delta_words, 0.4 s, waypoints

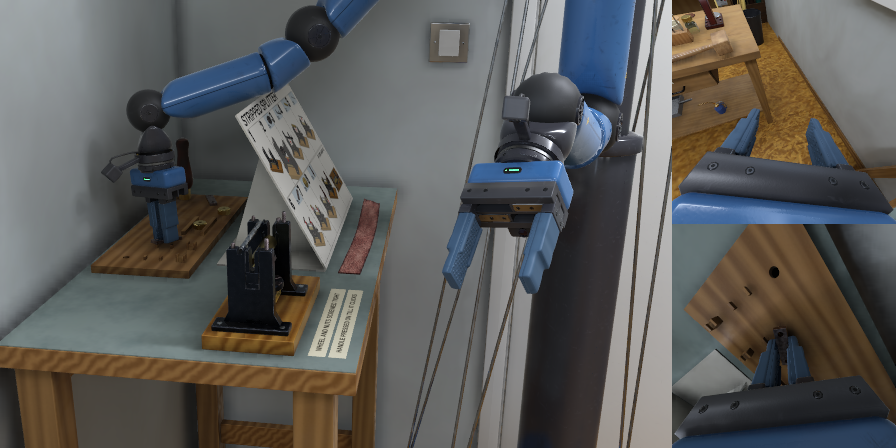R -302 482 1349, 9 99 -6, -81 11 57, 15. L 150 283 692, -36 57 -74, -82 18 54, 66. Base. Camera 514, 0 32 95, 100 -1 0

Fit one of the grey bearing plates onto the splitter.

R up 33 near 5 close 15 L right 0 B500500500
